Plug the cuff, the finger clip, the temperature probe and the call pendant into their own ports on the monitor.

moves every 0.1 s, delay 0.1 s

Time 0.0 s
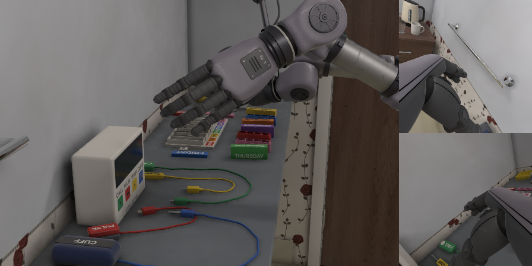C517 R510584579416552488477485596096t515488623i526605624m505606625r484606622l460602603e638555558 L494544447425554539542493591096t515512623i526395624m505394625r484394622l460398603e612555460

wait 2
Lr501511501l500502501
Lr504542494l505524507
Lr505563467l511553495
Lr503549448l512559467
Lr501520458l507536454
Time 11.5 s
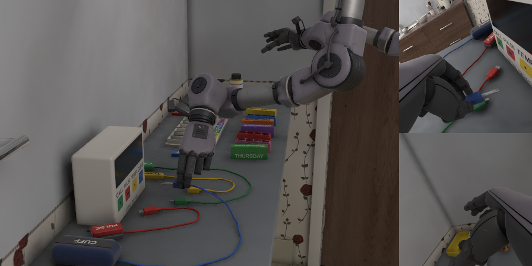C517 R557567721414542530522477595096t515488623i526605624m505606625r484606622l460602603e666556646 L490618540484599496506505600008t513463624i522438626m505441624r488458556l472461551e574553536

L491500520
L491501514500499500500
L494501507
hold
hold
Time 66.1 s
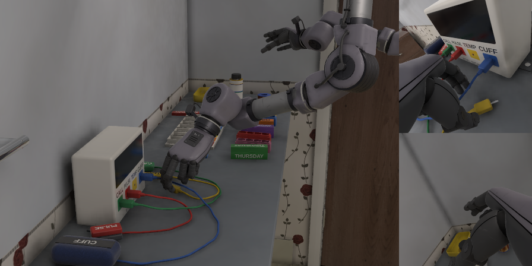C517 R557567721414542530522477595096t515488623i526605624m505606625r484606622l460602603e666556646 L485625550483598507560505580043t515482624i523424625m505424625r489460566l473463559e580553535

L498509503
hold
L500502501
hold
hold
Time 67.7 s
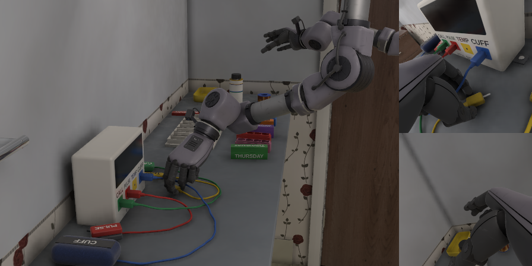C517 R557567721414542530522477595096t515488623i526605624m505606625r484606622l460602603e666556646 L485628552483598507560505580019t515470625i522436626m505438625r489460566l473463559e580554539

Lt500495500i499507500m500505500
Lt500500499i500502499m500505500
L501500500500499500500t500498500i500504499m500501500
L502500496500495500500t501489497i499508498m500504498r500500499
L502499492500491500500t502481494i499511496m500507496r500500497l500500498
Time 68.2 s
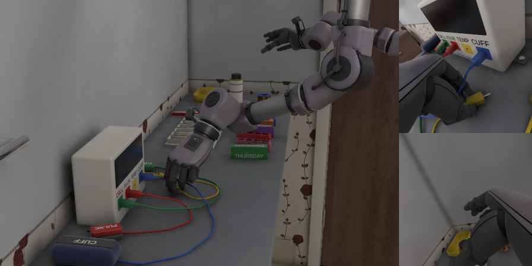C517 R557567721414542530522477595096t515488623i526605624m505606625r484606622l460602603e666556646 L485627552483598507560505580012t515469625i522440626m505443626r489460566l473463559e580554539

L502499488499487500500t502476492i499514495m500509495
L502499486499484500500r500500497l500500497
L501499485500483500500t503478492r500500497
L501500484500483500500m500509496l500500498
L502500484500482500500r500500497l500500498
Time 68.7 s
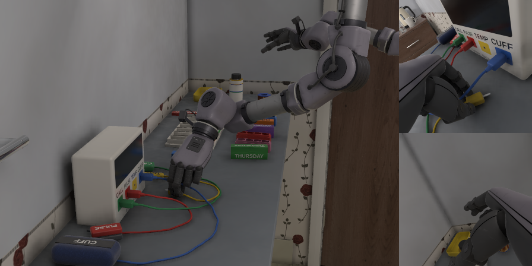C517 R557567721414542530522477595096t515488623i526605624m505606625r484606622l460602603e666556646 L486627546482598502540505591009t514466625i522440626m505444625r489460562l473463556e577554539

L502500485500482500500
L501500487500485500500r500499497l500499498
L500501489499488500500
L500500494499493500500
L500500498r500499499l500499498
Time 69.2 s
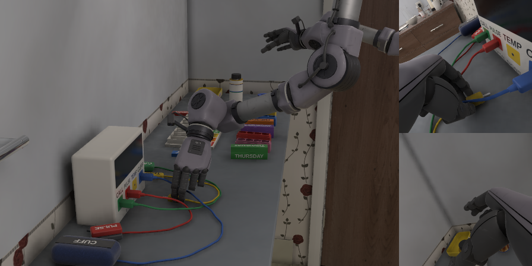C517 R557567721414542530522477595096t515488623i526605624m505606625r484606622l460602603e666556646 L487627538482598497512505599009t514466625i522440626m505444625r488459557l473462553e571553540

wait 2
Lr500499499l500499499
hold
Lt502486495i499507497m500503497r500500502l500500502
Lt501502499i500496499m500492500r500502506l500501504
Lt501512500i501488499m500484500r500502508l500501506
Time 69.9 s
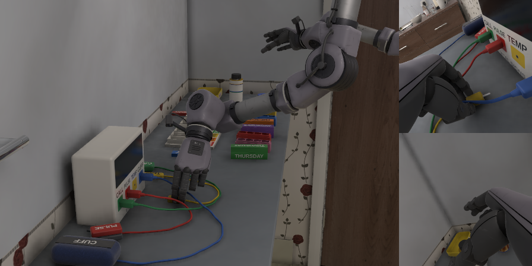C517 R557567721414542530522477595096t515488623i526605624m505606625r484606622l460602603e666556646 L487627538482598496511506599009t514466625i522440626m505444625r488458556l472460551e571553540

Lt501514500i501487499m500484500
Lt500512500m500490500r500500505l500501504
Lt500505500i500497500m500497500l500501503
Lt500501500
Lm500500501
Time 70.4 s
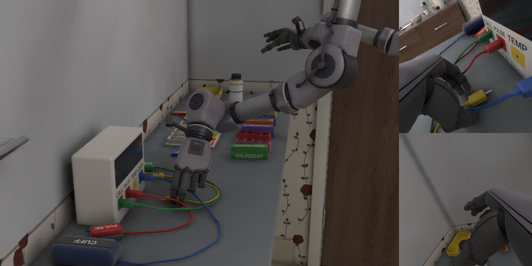C517 R557567721414542530522477595096t515488623i526605624m505606625r484606622l460602603e666556646 L487627538482598496511506599039t515480624i523426625m505427625r489460566l473462559e572553540

Lt500499500
hold
L500499501
L500498501
L501495501
L502492501
L504489504501501502500
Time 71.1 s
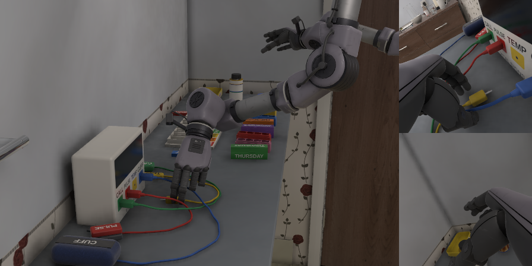C517 R557567721414542530522477595096t515488623i526605624m505606625r484606622l460602603e666556646 L487626538482598496511506599038t515480624i523427625m505427626r489460566l473462559e572553540

L506486507501502504500
L509485507501504507500
L509484504501505508500
L508485499501505508500
L506487496501504508500
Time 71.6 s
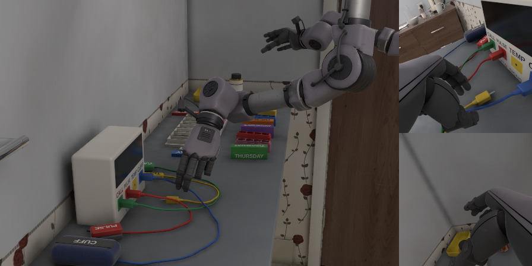C517 R557567721414542530522477595096t515488623i526605624m505606625r484606622l460602603e666556646 L491618541471596500517505598038t515480624i523427625m505427626r489460566l473462559e582553534

L503492496
hold
hold
hold
L494502498500498496500t500499500i500501500m500502499
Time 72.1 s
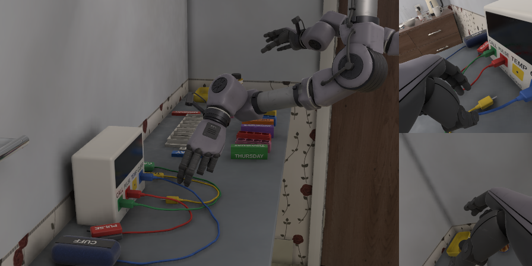C517 R557567721414542530522477595096t515488623i526605624m505606625r484606622l460602603e666556646 L492616540467594501519506598038t515480624i523427625m505427626r489460566l473462559e584552531

L487504495499496493500t500495500i500504500m500506499
L481506494498494490500m500505500
L482510494498494490500t500496500i500504500m500504500
L489514497499496493500i500501500m500501500r500500499
L497518500500498496500t500492499i500503500m500503499r500500498l500500499
